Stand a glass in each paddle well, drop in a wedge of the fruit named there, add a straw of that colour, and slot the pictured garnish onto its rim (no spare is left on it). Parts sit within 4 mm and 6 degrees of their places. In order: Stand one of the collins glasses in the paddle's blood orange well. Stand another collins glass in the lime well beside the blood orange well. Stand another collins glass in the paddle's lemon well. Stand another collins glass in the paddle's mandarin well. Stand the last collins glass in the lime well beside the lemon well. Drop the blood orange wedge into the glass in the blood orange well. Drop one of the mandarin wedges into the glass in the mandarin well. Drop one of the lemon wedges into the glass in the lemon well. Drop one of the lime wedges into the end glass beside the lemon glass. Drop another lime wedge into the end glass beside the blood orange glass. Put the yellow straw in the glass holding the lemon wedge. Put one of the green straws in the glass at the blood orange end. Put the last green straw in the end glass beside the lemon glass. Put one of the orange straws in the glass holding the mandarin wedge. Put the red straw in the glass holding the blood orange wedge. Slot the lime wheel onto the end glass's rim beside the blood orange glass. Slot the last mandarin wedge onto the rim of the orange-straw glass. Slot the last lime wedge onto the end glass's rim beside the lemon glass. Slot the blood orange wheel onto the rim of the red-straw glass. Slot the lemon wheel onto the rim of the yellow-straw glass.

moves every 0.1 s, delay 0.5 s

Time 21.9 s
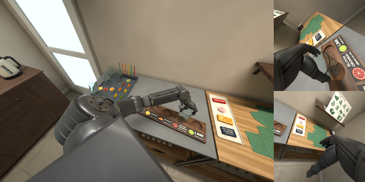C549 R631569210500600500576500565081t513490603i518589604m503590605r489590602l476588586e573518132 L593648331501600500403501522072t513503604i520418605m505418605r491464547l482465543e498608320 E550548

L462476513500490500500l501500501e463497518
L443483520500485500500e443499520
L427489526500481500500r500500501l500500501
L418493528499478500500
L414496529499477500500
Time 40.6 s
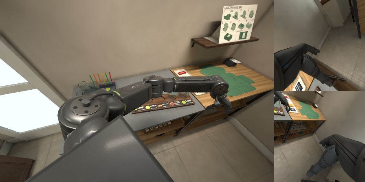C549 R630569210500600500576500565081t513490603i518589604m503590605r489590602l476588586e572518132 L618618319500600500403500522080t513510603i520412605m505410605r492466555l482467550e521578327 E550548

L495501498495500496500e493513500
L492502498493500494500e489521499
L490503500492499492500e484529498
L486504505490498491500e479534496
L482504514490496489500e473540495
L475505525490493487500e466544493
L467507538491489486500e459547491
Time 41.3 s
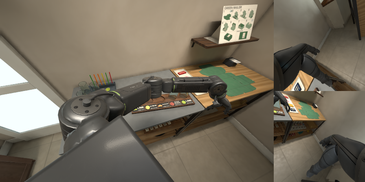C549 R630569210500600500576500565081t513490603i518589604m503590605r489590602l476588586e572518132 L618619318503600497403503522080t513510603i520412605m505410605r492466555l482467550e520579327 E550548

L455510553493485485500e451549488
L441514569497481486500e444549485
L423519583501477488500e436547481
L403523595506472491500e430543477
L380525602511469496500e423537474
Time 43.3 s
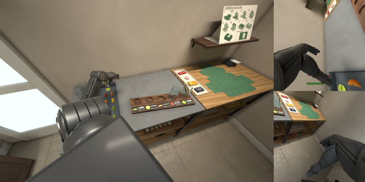C549 R631569210500600500576500565081t513490603i518589604m503590605r489590602l476588586e574519132 L447630394482592535432514428080t513510603i520412605m505410605r492466555l482467550e431613294 E550548

L445483474497489501500
L463488482498492500500
L479493489
L490496495
hold
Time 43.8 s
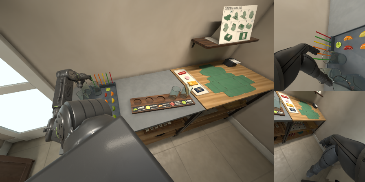C549 R631569210500600500576500565081t513490603i518589604m503590605r489590602l476588586e574518132 L398624381469594517455502411080t513510603i520412605m505410605r492466555l482467550e418604286 E550548

hold
hold
hold
hold
hold
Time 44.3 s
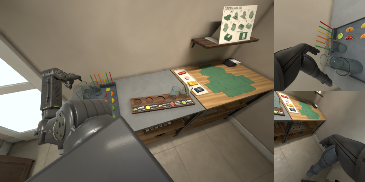C549 R631569210500600500576500565081t513490603i518589604m503590605r489590602l476588586e574518132 L386620374468594513463500407080t513510603i520412605m505410605r492466555l482467550e414600283 E550548

L502500499
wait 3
L500501500
L500510500e497498495
L499521500e496497492
L498534500e500502491
L497543500e505507494
L497542499
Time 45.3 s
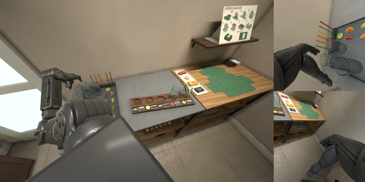C549 R631569210500600500576500565081t513490603i518589604m503590605r489590602l476588586e574518132 L386620374468594512463500407080t513510603i520412605m505410605r492466555l482467550e414600283 E550548

L498535499
L499522500
L500512500
hold
hold
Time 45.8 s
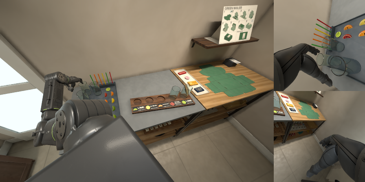C549 R631569210500600500576500565081t513490603i518589604m503590605r489590602l476588586e574518132 L386628375468594512463500407080t513510603i520412605m505410605r492466555l482467550e414601281 E550548

hold
hold
L500512499
L499523499t500498501i500503501m501503500
L499532499501499500500t500492501i500509501m501508500
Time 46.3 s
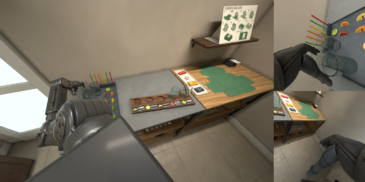C549 R631569210500600500576500565081t513490603i518589604m503590605r489590602l476588586e574518132 L385638374468594512463500407080t513510603i520412605m505410605r492466555l482467550e416603280 E550548

L500531500t500488501i500512500m500512500
L500523499t500491501i500506500m500502500
L500513499500500500500t500497501i500497499m500499500
Lt502489503i500498501m500500501r500500498l500500498
Lt501486502i499505502m500506501l501500498
Lt500486502i500506502r500500497
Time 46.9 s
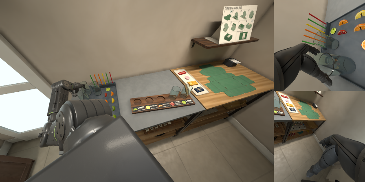C549 R631569210500600500576500565081t513490603i518589604m503590605r489590602l476588586e574518132 L385643374468594513463500407080t513508604i520416606m505413605r492466555l482467550e417604281 E550548

Lt500485501i499510501m500507499l501499498
L500499501r500500498
L500489501t501485501i499510501r500500498l500500498
L501478500t501483501i499508501m500504500r500500498l500500498
L510471500500502500500
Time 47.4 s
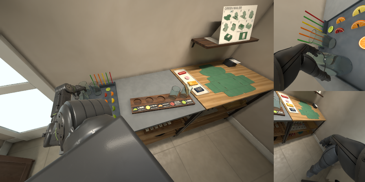C548 R631569211500600500576500565081t513490603i518589604m503590605r489590602l476588586e574518132 L385649374468594513463500407070t513500606i520417606m505419606r492466554l482467548e419606281 E550548

L524471499500505500500i499506500m500503500r500500498l500500498
L546477499500510500500
L566483499500513500500
L580490500500516500500r499499499l500499499
L587494500500518500500
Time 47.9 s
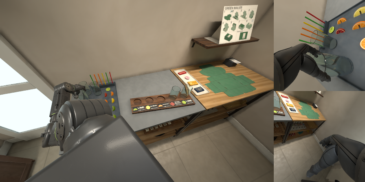C549 R631569210500600500576500565081t513490603i518589604m503590605r489590602l476588586e574518131 L385645374468594513463500407069t512502605i520419607m505421605r492466550l483467545e418605280 E550548

L590497500500519500500
L591499499500519499500e515514502
L592500499500519499500r500499499l500499499
L592500499500519499500
L592500500500519499500
